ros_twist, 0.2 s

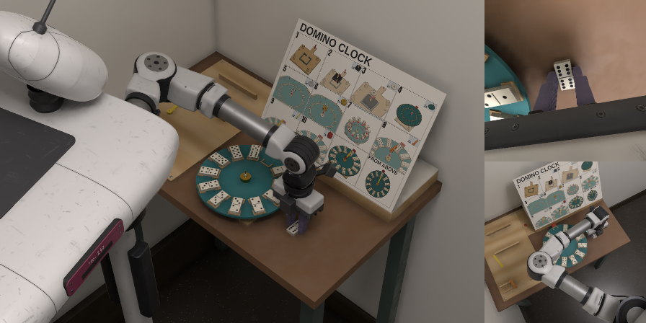R 594 -250 10, 0 0 -100, -28 -96 0, 24. Base. Camera -527 -735 1422, 62 35 -70, 47 -88 -2

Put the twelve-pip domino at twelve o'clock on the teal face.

twist: {linear: {x: 0.000, y: 0.000, z: 0.000}, angular: {x: 0.00, y: 0.00, z: 0.00}}
gripper: {position: 0.000}
cmd_vel: {linear: {x: 0.000, y: 0.000}, angular: {z: 0.00}}
